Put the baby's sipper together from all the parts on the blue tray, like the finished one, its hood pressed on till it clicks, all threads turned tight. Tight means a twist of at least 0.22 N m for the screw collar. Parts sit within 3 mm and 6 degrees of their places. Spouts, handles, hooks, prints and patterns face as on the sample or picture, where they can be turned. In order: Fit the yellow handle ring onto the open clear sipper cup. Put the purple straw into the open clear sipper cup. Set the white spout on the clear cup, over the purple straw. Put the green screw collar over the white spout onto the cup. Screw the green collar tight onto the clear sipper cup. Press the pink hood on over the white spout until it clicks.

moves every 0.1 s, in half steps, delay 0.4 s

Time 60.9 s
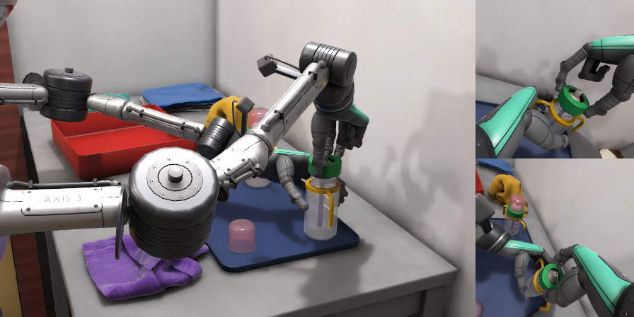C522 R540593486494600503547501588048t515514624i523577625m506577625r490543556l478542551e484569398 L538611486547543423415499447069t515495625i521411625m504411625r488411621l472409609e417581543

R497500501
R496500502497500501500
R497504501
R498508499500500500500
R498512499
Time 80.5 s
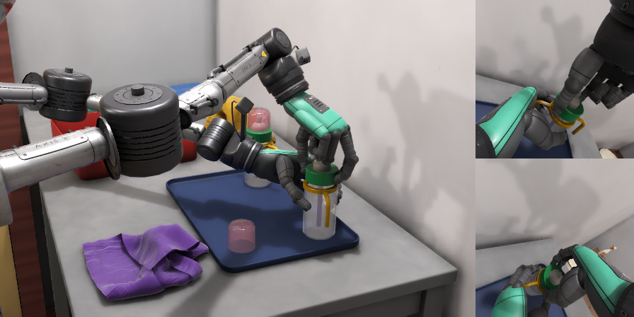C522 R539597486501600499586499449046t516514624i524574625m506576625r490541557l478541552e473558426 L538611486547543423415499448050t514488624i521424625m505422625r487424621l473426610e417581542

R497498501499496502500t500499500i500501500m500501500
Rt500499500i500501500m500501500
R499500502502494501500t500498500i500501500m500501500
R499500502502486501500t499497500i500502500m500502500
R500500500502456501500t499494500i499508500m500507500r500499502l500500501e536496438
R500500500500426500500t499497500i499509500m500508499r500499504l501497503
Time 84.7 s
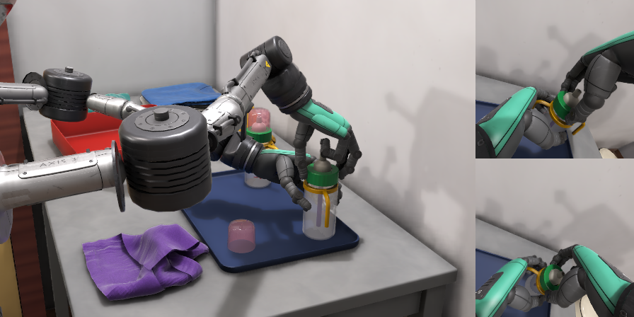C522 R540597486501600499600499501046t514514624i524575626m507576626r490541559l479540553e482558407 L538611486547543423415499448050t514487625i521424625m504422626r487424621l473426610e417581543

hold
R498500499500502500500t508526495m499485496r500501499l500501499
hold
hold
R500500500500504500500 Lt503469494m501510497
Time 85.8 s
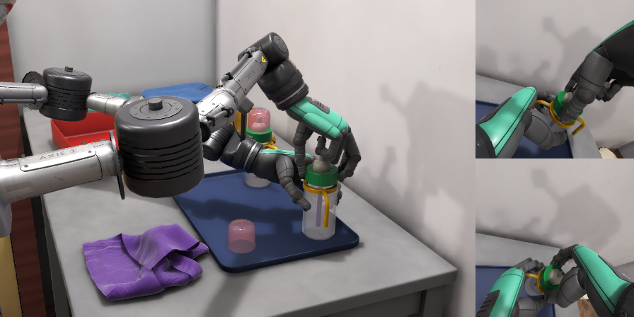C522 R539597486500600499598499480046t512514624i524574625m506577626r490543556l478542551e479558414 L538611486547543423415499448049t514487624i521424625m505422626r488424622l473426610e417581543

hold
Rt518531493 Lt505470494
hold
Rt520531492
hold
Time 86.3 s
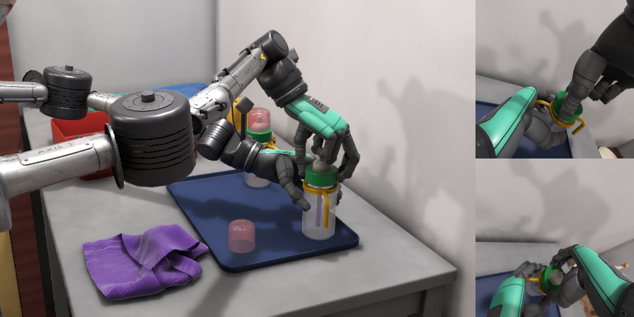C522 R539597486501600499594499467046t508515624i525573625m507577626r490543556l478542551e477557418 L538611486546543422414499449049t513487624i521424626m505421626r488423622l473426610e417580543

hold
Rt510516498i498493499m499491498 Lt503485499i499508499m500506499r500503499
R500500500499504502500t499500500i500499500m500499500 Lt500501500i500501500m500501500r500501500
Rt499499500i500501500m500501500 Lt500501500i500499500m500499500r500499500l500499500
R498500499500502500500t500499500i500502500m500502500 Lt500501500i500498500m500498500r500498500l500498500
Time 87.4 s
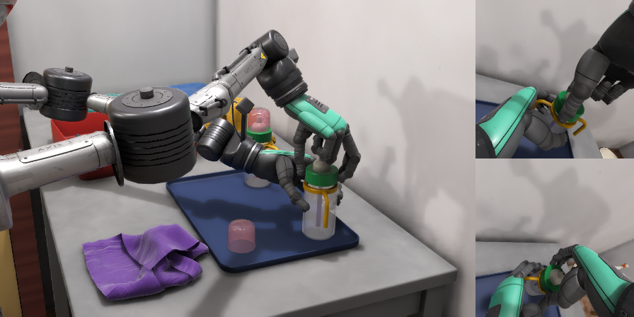C522 R539597486500600499594499466052t508512624i525577625m507580626r490543556l478542551e477557418 L538611486547543423415499447056t514491624i521421626m505418626r488420622l472424610e417581543

R497498501500496500500t502500500r500500503l500500503 L467468557
R497500501500494500500r500500502l500500502 L465464561
R497510498500494500500r500500502 L467468553e463448531
R495520497500494500500t501500500 L474474543e470454523
R493522496500494500500r500500502l501500501 L482484527e481468514
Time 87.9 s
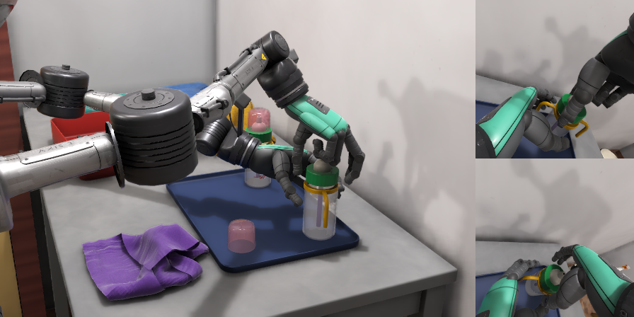C522 R539597486500600499595499469072t514503625i524590625m506590626r490541563l478540556e478557418 L535608492548543423415499447074t515498624i521409626m504409625r488409622l472408608e412577547

R495522497500494500500 L491494513e491484506
R498510499
R498504499l500499501
hold
hold
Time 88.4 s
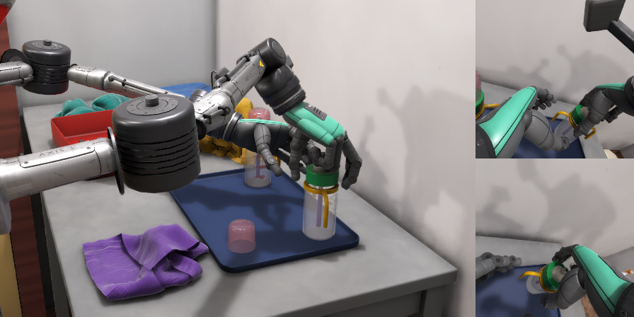C522 R538601486501600498597499474071t515504624i524589626m507590626r490541566l479540559e479558414 L529602503548543423415499447073t515498624i521409626m504409625r488409622l472408608e405568553

hold
R499498497501500503500t500505500i500495500m500495500 L498498499
hold
R499500497500504500500t500505500i500496500m500495500
R500500500500510500500t500505500i500495500m500495500
R500500500500514500500t500505500i500495500m500495500
R500500500500512500500t500504500i500495500m500495500
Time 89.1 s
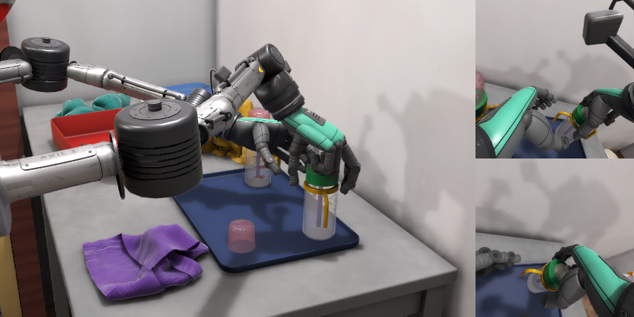C522 R538602486500600499597500475066t515506624i524587626m507587626r490541566l479539560e480559413 L528602503548543423415499447073t515498624i521409626m504409625r488409622l472408608e405568553

R500500500500508500500t500499500i500499500m500498500
Rt500504500i500499500m500498499r500500499l500500499
Rt500507500i500498500r500500497l501500497
Rm500497500
Ri500497500m500497500r500500497l501500497
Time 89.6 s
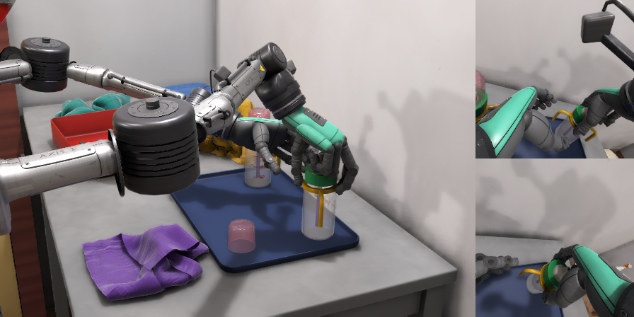C522 R538602485500600499594500466055t515511624i524581626m507581626r490541566l479539560e478559417 L528602503548543423415499447073t515498624i521409626m504409625r488409622l472408608e405568553

Rr500500497
Rm500496499l500501498
Rr500500497
Rt501504500i499498500m500497500r500500498 L497498501
Rt500502500i500499500m500499500r500500501l500499500 L483496503
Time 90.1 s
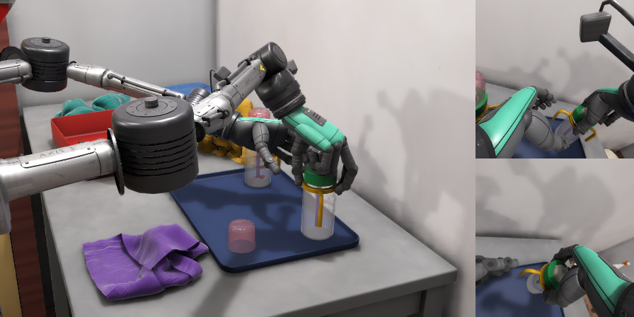C522 R538602486499600499594500466054t515512625i524581626m507581626r490541563l479539556e478559417 L528602503548543423415499447073t515498624i521409626m504409625r488409622l472408608e405568553

Rt500499500i500501500m500501500l500499501 L465494506
Rt500499500i500502500m500502500 L452494507
Rt500498500i500502500m500502500 L445492507501502498500
R500498500500498500500t500497500i500503500m500503500 L435494507
R500494500t500494500i500506500m500506500r500500501l501500501 L432496508
R498474499500500500500i500506500m500507500r500500502l500500502 L442506507
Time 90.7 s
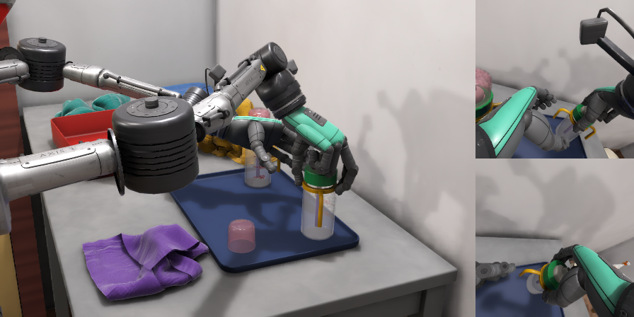C522 R538602485499600499594500466056t515511625i524581626m507581626r491540561l479539555e478559417 L524601504548543423415499447073t515498624i521409626m504409625r488409622l472408608e400569555

R498450496l500500502 L456514505
R496430488500496500500r500500502 L470518502
R491428475500490500500r500500502l500500502 L480516501
R479458445500484500500 L490512501
R465498419500478500500e535500375 L497506498
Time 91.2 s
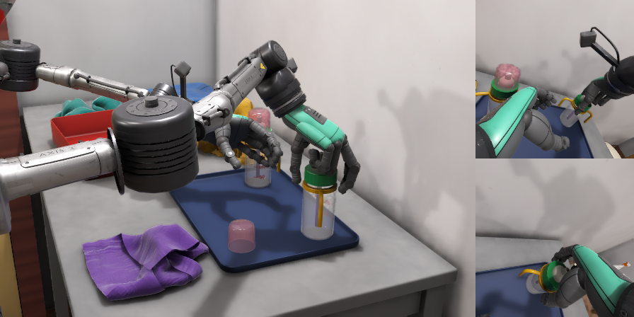C522 R538598485499600499594500466069t515505625i524588626m507589626r491540563l479539557e478557417 L508601506548543423415500447073t515498624i521409626m504409625r488409622l472408608e385571560

R451530415500474500500r499500501e529514366
R434542432500472500500e516520386
R418544472499472502500e505522427
R409540507499474502500
R409540533499474502500
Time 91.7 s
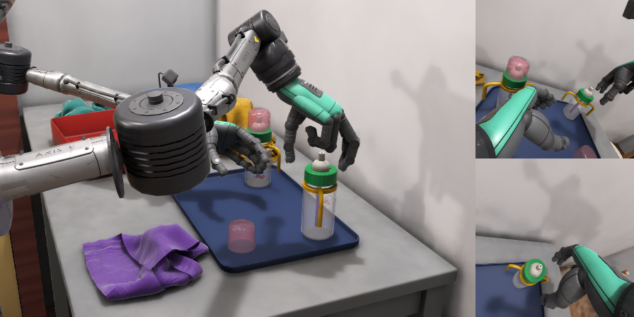C522 R533589473500600499598500479070t515504625i524589626m507590626r491540565l478539559e484554394 L505604507547543423415500447073t515498624i521409626m504409625r488409622l472408608e383572560

R416546540499474502500
R439550534501478503500
R463554519501484503500
R483538508e501512498
R493518503500496500500
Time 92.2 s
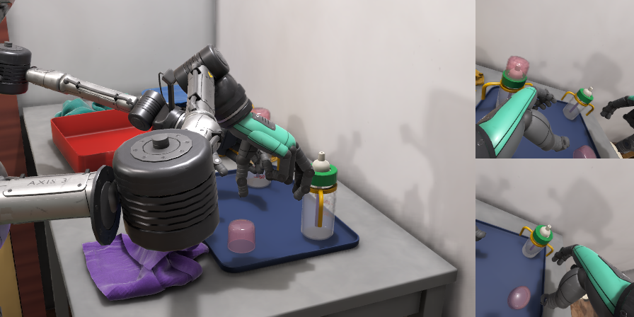C522 R512600471501600499600499503070t515504625i524589626m507590626r490540566l478539559e485560385 L505604507547543423415500447073t515498624i521409626m504409625r488409622l472408608e383572560

R499504502
R500502500
hold
hold
hold
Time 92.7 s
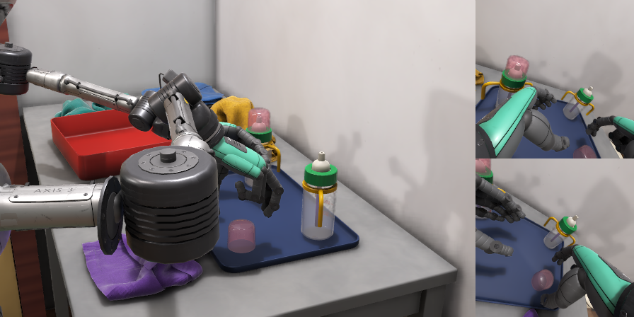C522 R505609475500600498599500513070t515504625i524589626m507590626r490540566l478539559e485563386 L505604506547543423415499447073t515498624i521409626m504409625r488409622l472408608e383572560

R500518500t500504500i500497500m500495500
R500538500501502498500
R498548499t500504500i500496500m500495500
R498542499t500504500i500496500m500497500
R500528500i500499500
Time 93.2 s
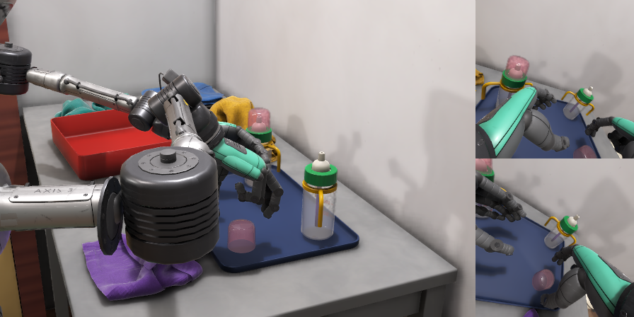C522 R505611475500600498599500513069t515505625i524588626m507589626r490540566l478539559e485563386 L505604506547543423415500447073t515498624i521409626m504409625r488409622l472408608e383572560

R500514500t500500499i500499500
R500504500t500501500m500498500
Rt500505500i499497500m500496499r500500498l501501498
Rt500501500i500499499m500500499r501500500l501500500
Rt500499500m500501500r500500501
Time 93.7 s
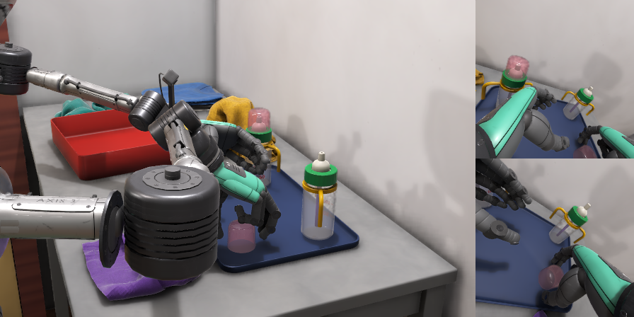C522 R505620475501600499599499512059t515510624i524584626m507584626r490540566l478539559e485568386 L505604506547543423415499447073t515498624i521409626m504409625r488409622l472408608e383572560

Ri500501500r500500501l500500501
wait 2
Rt500505500i500495500m500495500
hold
Rt500505500i500495500m500495500
Rt500504500i500495500m500495500
Rt500504500i500495500m500495500
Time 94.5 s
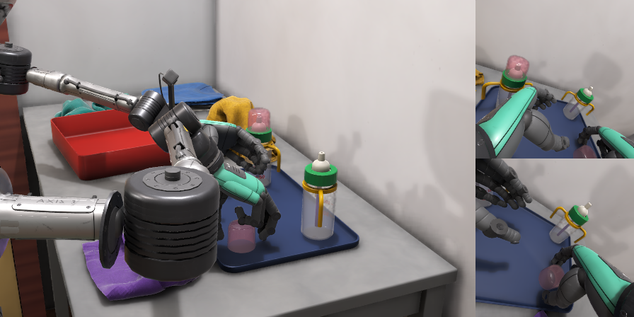C522 R505620475501600499599499512057t515511624i524583625m507582625r490540566l479539560e485568386 L505604506547543423415499447073t515498624i521409626m504409625r488409622l472408608e383572560

R500500500500502500500t500504500i500495500m500495500
Rt500499500i500495500m500499500
R498496499t500504499i500498500m500497499
R498474499t501516497i499494499m499493498r500500498l500500498e500484500
R502448501500502500500t502528493i499490497m499488496r500500497l501500497e501472503
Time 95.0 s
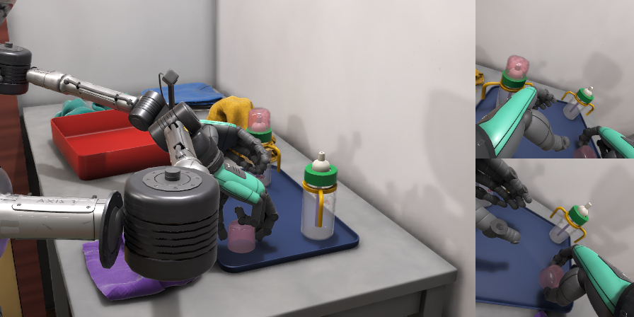C522 R505620475501600499599499512043t515517625i524574625m507575626r490540566l479539560e485568386 L505604506547543423415499447073t515498624i521409626m504409625r488409622l472408608e383572560

R516420506500506500500t503529492i499487496m499486495r500500497e501462510
R529408510500512500500t503529492i499485496m500485495r500500497l501501497e498460521
R545406515500516500500t502525494i499487498m500486496r500500497e496458531 L500500500
R557410519500516500500t501520496i499490498m500489497r500500497l500500498
R565416521500516500500r500500497l500500498
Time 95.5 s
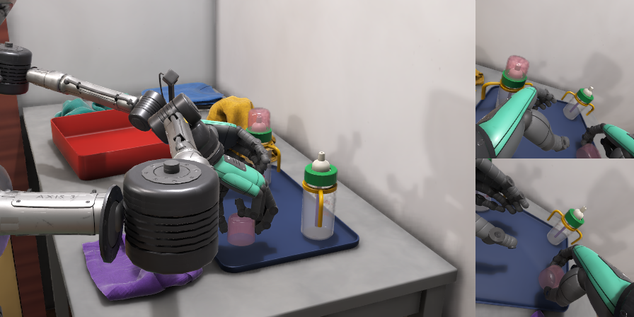C522 R506613475501600499599499510039t515519624i524573625m506573625r490540564l479539557e485563387 L505604506547543423415500447073t515498624i521409626m504409625r488409622l472408608e383572560

R570418525500516500500l500500498
R573422524500514500500t502523495i498490498m500489497r500501497l500501498
R574428525501514498500t503526494i498489498m500488497l500501498
R574456525501516498500t503529492i498488497m500486495
R568490524499516497500t503529492i498486497m499485495r500501499l500501499
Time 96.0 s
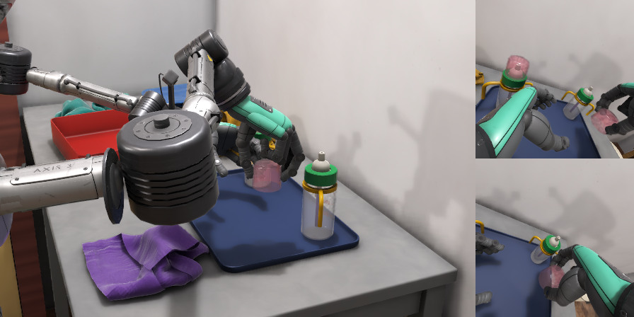C522 R519590480500600499600500497039t515519624i524572625m506573625r490540559l479540554e483553398 L505604506547543423415499447073t515498624i521409626m504409625r488409622l472408608e383572560

R543530514499510497500
R516554506r499501499e504522505
R503548499501502498500t503525494i499488497m500487496r499501499e506514487
R501524498t502520496i499490498m500489497e503504492
Re501504498
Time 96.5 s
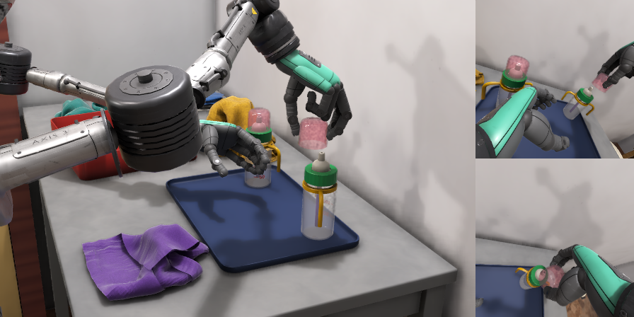C522 R537579486499600499599501483038t515519624i524572625m506573625r490542557l478541551e478550414 L505604506547543423415499447073t515498624i521409626m504409625r488409622l472408608e383572560

Rr500501500
Rt502521495
hold
hold
hold
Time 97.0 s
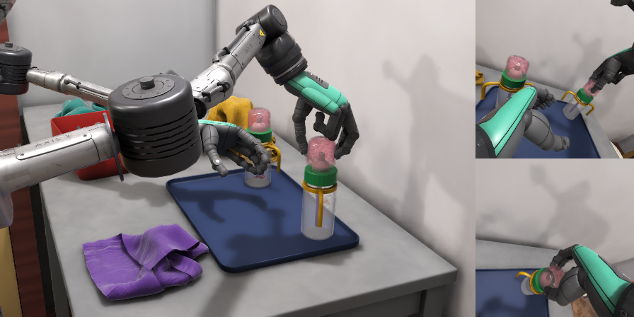C522 R538586486500600499598500482039t515519624i524572625m506573625r490542556l478542551e479552413 L505604506547543423415500447073t515498624i521409626m504409625r488409622l472408608e383573560

hold
R500510500501500498500
R501520498
R501522498501500498500
R501518498
R500520500t502524494i499489497m500488496
R502522501t502527493i499487497m500487496
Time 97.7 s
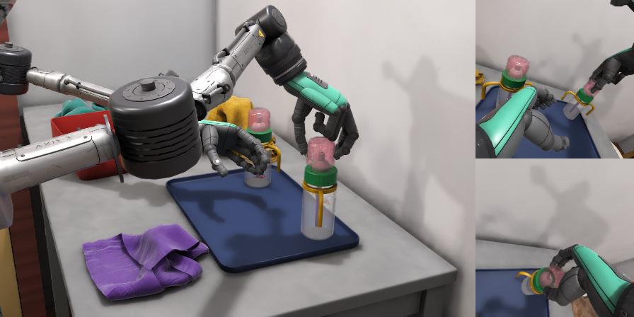C522 R538588486501600499598499482039t515519624i524572625m506573625r490543556l478542551e480553412 L505604506547543423415499447073t515498624i521409626m504409625r488409622l472408608e383572560

R502522501t502529492i498486497m500486496
hold
R501520498
hold
hold
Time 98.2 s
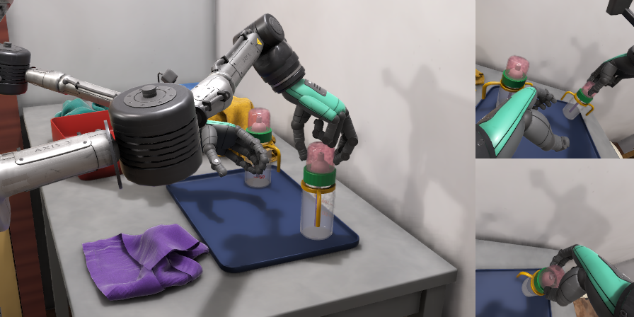C522 R538590486502600500598498482038t515519624i524572625m506573625r490543556l478542551e480554412 L505604506547543423415500447073t515498624i521409626m504409625r488409622l472408608e383572560

R503506499
R503494499
R503490499
R500488500
Rt502521496i499490498m500489497
Rt502520496
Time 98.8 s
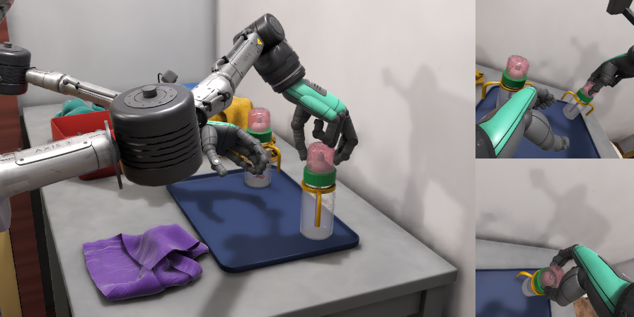C522 R538589486501600500598499482038t515519624i523572625m506573625r490543556l478542551e480554412 L505604506547543423415499447073t515498624i521409626m504409625r488409622l472408608e383573560

hold
hold
hold
hold
hold
hold
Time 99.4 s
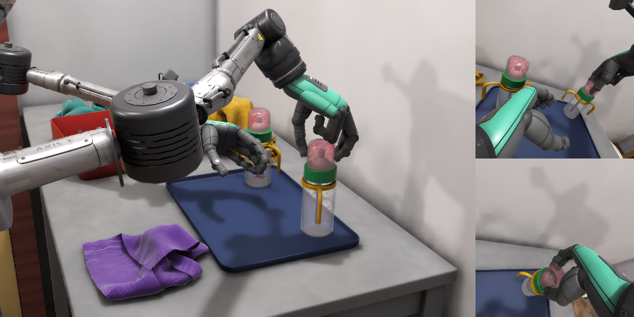C522 R538588486501600500598499482039t515519624i524572625m506573625r490543556l478542551e479553412 L505604506547543423415499447073t515498624i521409626m504409625r488409622l472408608e383572560

R498504499
R498508499
hold
R501502498
hold
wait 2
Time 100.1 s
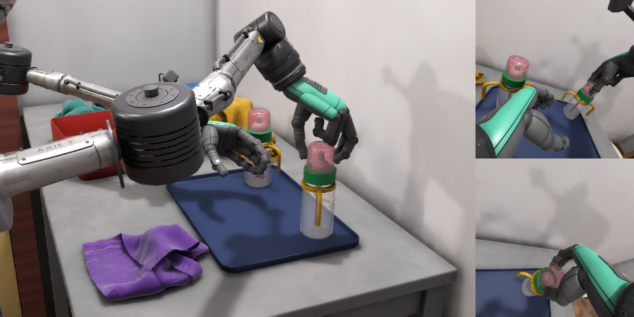C522 R538589486501600500598499482039t515518624i524572625m506573625r490543556l478542551e480554412 L505604506547543423415499447073t515498624i521409626m504409625r488409622l472408608e383572560

Rt501511498i499495499m500495499
Rt500499500i500499500m500499500
Ri500501500m500501500
Rt500499500i500502500m500502500
Rt500499500i500503500m500503500
R499500502500498500500t500498500i500503500m500503500
Rt500493500i500508500m500508500r500498503l500499503
R500494500t500489500i500513500m500512500r500497504
R499476497t500488500i500514500m500513500r500498507l501498506
R498452496500502500500
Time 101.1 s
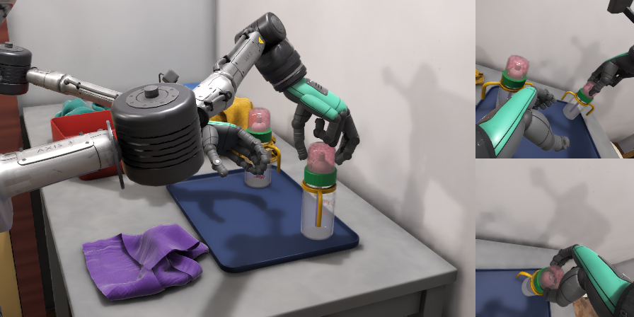C522 R538589486501600500598499483046t515515624i524575626m507576626r490543556l478542551e480554412 L505604506547543423415499447073t515498624i521409626m504409625r488409622l472408608e383572560

R487432487r500500504l500500503
R474424473l500500502e500458474
R457436452r500500502
R444456436
R445474435l501500501
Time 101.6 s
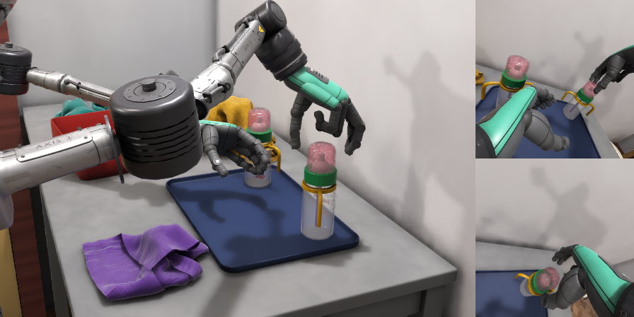C522 R537581485501600500598499482074t515502624i524591626m507591626r490540564l478539557e479550412 L505604506547543423415499447073t515498624i521409626m504409625r488409622l472408608e383572560

R454480446
R471488468
R486496486
R495500497
R498500499
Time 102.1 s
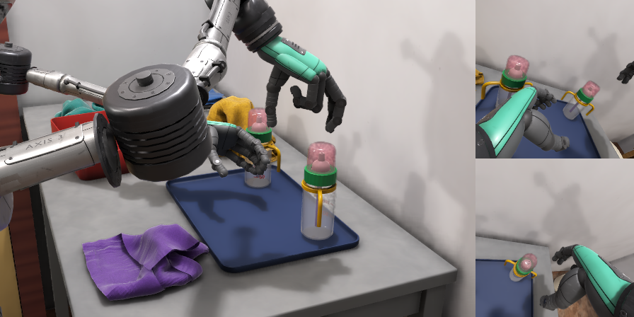C522 R525570471502600500598498482075t515501624i524591626m507591626r490540566l479539559e482545395 L505604506547543423415499447073t515498624i521409626m504409625r488409622l472408608e383572560

hold
hold
hold
hold
hold
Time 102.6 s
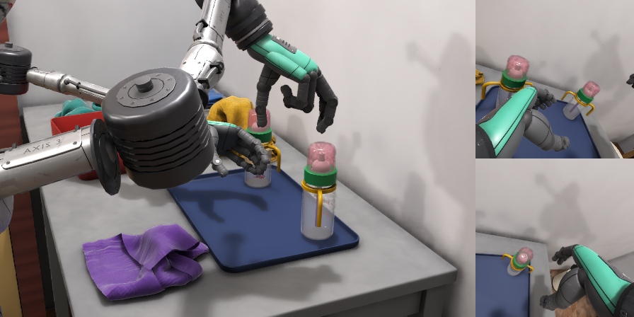C522 R524569469501600500598499482075t515501624i524591626m507591626r490540566l479539559e483545393 L505604506547543423415499447073t515498624i521409626m504409625r488409622l472408608e383572560

hold
hold
hold
hold
hold
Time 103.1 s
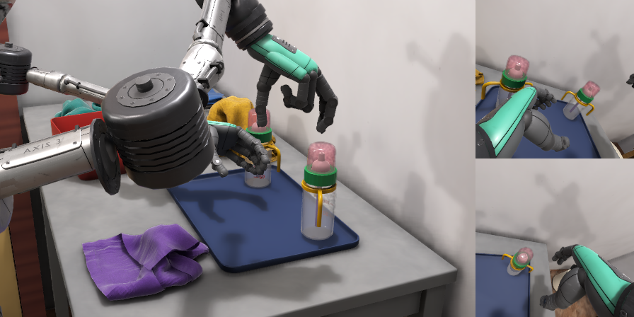C522 R524569469501600500598499482075t515501624i524591626m507591626r490540566l479539559e482545393 L505604506547543423415499447073t515498624i521409626m504409625r488409622l472408608e383572560

done
